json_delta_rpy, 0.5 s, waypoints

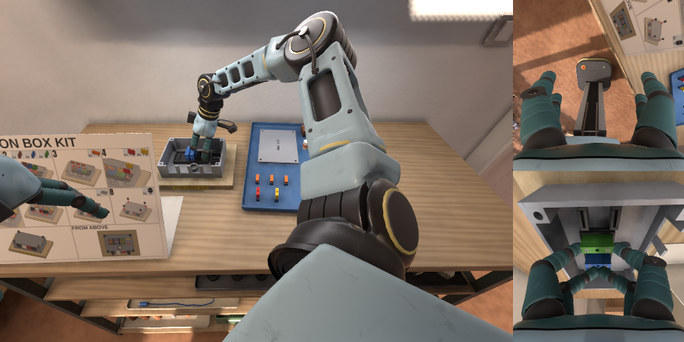R 544 -466 72, 30 17 -94, -50 87 0, 38, tips 19 -28 131, 19 26 131, -19 7 126, -19 -6 125. L 409 -53 266, 0 0 -100, 0 -100 0, 112, tips 19 66 131, 19 -66 131, -19 -66 131, -19 66 131. Base. Head -59 45. Camera 96 -72 543, 36 -60 -71, -86 -51 0

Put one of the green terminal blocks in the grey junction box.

{"right": {"position": {"x": -0.2, "y": 0.1, "z": -11.5}, "rotation": {"roll": 0.3, "pitch": 0.1, "yaw": 0.0}, "grip": 0.20, "thumb": {"thumb_x": -0.1, "thumb_y": 27.5, "thumb_z": -10.0}, "index": {"index_x": 1.0, "index_y": -39.8, "index_z": -21.2}, "middle": {"middle_x": 0.0, "middle_y": -16.7, "middle_z": -10.7}, "ring": {"ring_x": 0.0, "ring_y": 16.2, "ring_z": -10.7}}, "left": {"position": {"x": -0.3, "y": 0.2, "z": 0.1}}, "base": {"forward": -0.1, "left": 0.0, "turn_left": 0.0}}
